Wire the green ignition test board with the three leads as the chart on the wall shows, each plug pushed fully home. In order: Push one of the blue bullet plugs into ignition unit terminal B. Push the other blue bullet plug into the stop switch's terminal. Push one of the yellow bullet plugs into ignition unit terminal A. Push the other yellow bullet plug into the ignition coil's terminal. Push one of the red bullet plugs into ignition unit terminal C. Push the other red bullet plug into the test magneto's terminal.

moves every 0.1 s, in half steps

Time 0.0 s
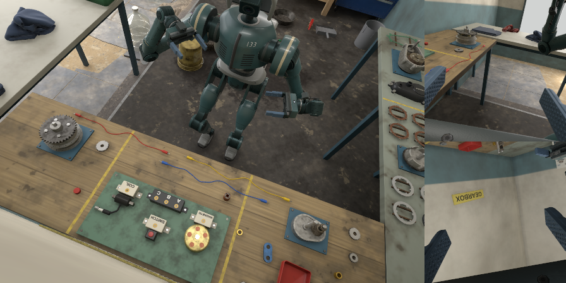C558 R497663452559520422579505561110e437719515 L579699424401508510511507599110e646745472

hold
R500494500 L500494500
R500480500e498480500 L500480500e500482498
R500464500e500464500 L500464500e500464500
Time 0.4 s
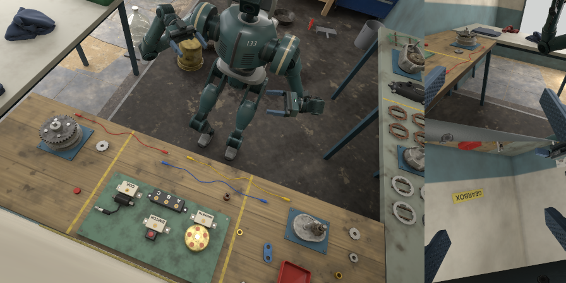C558 R497659452559520422579505561110e436716515 L579695424401508510511507599110e647744471

R500456500e500456500 L500456500e500456500
R500456500e500456498 L500456500e500458498
R500462500e502462502 L500462500e499460504
R500480500e505480505 L500480500e497472508
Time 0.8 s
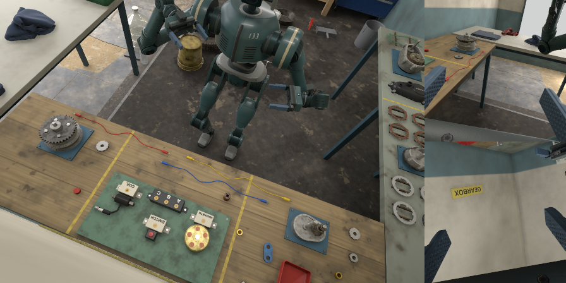C558 R497650452559520422579505561110e436707515 L579686424401508510511507599110e647734471

L500494500
R500500500
hold
hold
hold
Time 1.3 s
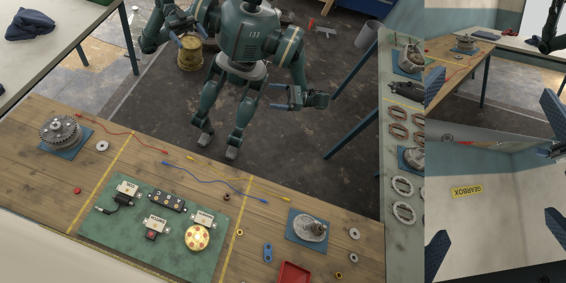C558 R497650452559520422579505561110e437706515 L579686424401508510511507599110e646733472

B502501501
B510504502
B520509504
B531514506
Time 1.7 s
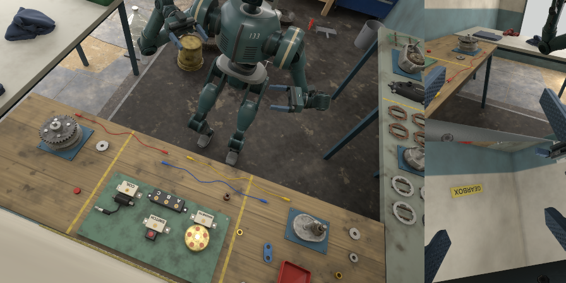C558 R497650448559520422579505561110e437706510 L580686420401508510510508599110e646733467

B540518508
B548521510
B553524511
B557526512
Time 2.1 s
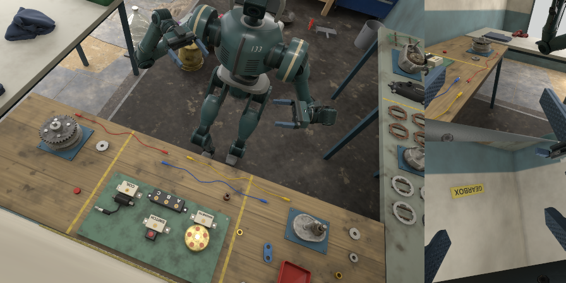C558 R498650424561520424577505563110e436706484 L582686398401508507507507599110e647733448

B558526512
B558526512
B555525512
B552524511
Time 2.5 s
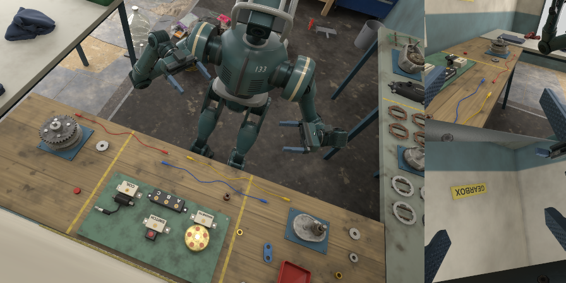C558 R501650393564520426575505566110e437706451 L586686370400508503504507600110e649733423

B547521510
B539518508
B530514507
B520509505
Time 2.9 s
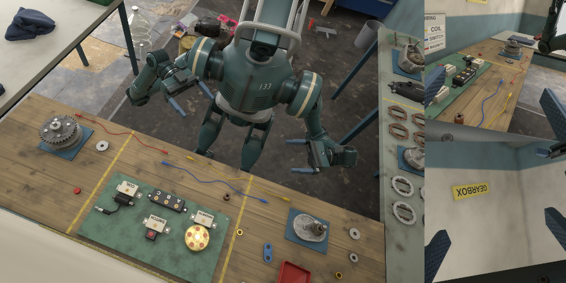C558 R504650371566520428573505568110e438706428 L589686351400508500501507600110e651733406

B510504502
hold
hold
hold
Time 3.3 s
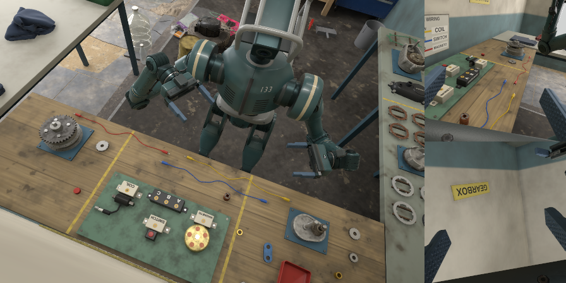C558 R505650369567520428573505569110e439706425 L590686349400508500501507600110e651733403

hold
hold
hold
L494502501500500500460
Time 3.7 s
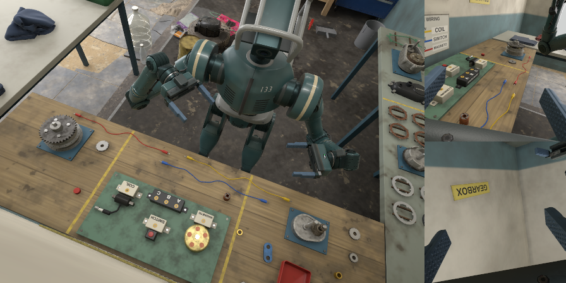C558 R505650369566520428573505569110e439706425 L590686349400508500500507600110e651733403

L481508503500502498460
L460518507499504494460
L437526511499504492460
L418534514500504490460
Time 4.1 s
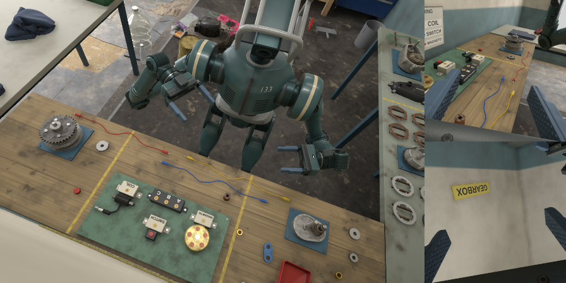C558 R505650369566520428573505569110e439706425 L579691350401512503503507600074e650733403

L408540516500506490463
L403542517500508488500
L404542515498508487500
L402542515498506487500e466512462
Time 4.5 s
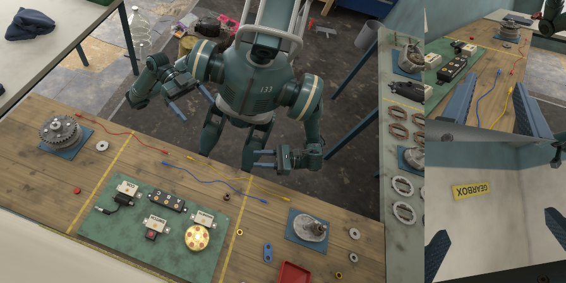C558 R505650369566520428573505569110e439706425 L557700354403521508510508599042e647735397

L402540515500506488500e454516459
L402542517500506488500e447516458
L402542515500506488500e440516463
L404542515500506488500e431514465
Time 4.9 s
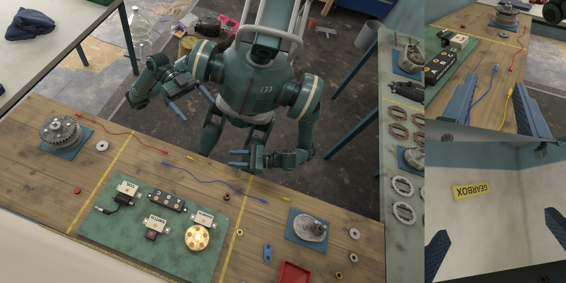C558 R505650369566520428573505569110e439706425 L535710358406530513516506599042e635739389

L404542515500506488500e426512469
L402544515499508486500e422510472
L400544515499508486500
L400544515500506488500
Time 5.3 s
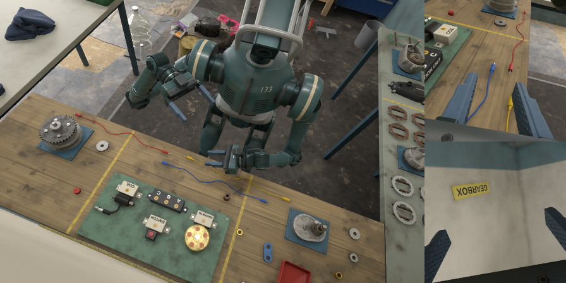C558 R505650369566520428573505569110e439706425 L514719362410539519522505597042e618741383

L402542515500506488500
L400544515500506486500
L402544513500506488500e417490489
L402544515500506488500e416486493
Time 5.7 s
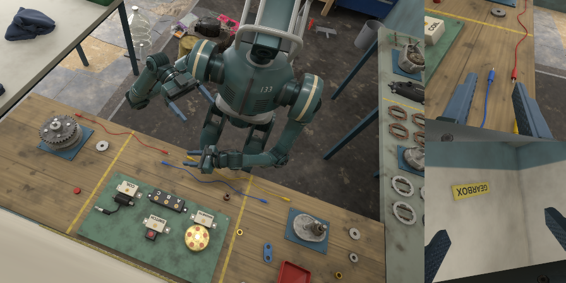C558 R505650369566520428573505569110e439706425 L492729365415548523528503596042e601739379

L404542515498506487500e418480492
L412546515498506487500e426478493
L425550513500506490500e440480497
L443550510499504492500
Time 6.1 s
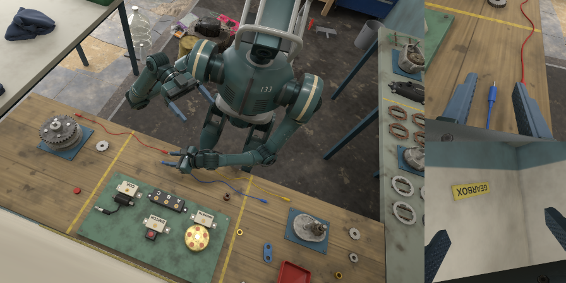C558 R505650369566520428573505569110e439706425 L474739369421555527533501594042e585735378

L462546509501504492500e475486492
L479532506e491490484
L491518503500500498500e500494486
hold
